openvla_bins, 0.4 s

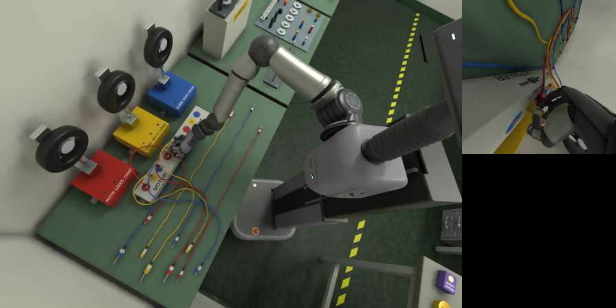R -235 -34 868, -93 -5 37, -18 93 -31, 4, tips 14 29 89, 15 53 92, 5 37 57, -8 35 51. Base. Camera 891, 17 -35 -92

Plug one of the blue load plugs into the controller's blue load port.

155 122 101 129 129 126 45 128 126 127 128 130 128 128 129 129 128 126 129 128 128 128
